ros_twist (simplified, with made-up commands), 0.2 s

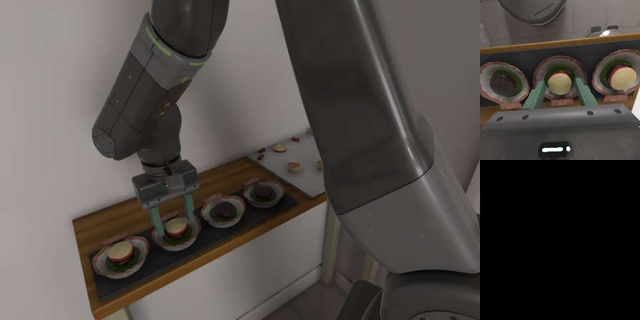R 501 -5 46, 0 0 -100, 35 94 0, 54. Base. Camera 104 265 443, 54 -68 -49, -80 -60 -6

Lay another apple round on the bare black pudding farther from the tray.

twist: {linear: {x: -0.004, y: -0.012, z: 0.062}, angular: {x: -0.01, y: 0.01, z: 0.00}}
gripper: {position: 0.054}
cmd_vel: {linear: {x: 0.000, y: 0.000}, angular: {z: 0.00}}
